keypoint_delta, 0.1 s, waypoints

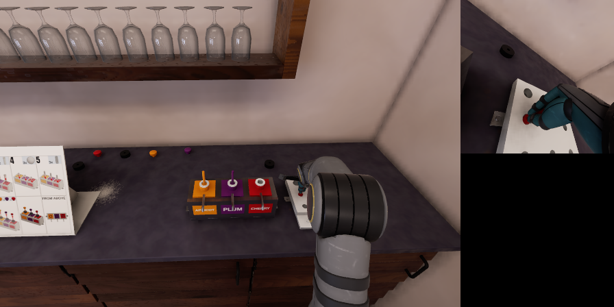R 267 607 536, 0 100 0, 47 0 88, 0, tips 13 34 104, 18 42 105, 3 47 105. Base. Camera 662, 0 63 78, 100 0 0

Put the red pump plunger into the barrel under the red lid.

R487437498502499499502499499t500504499i499497499m500496498 B500500500
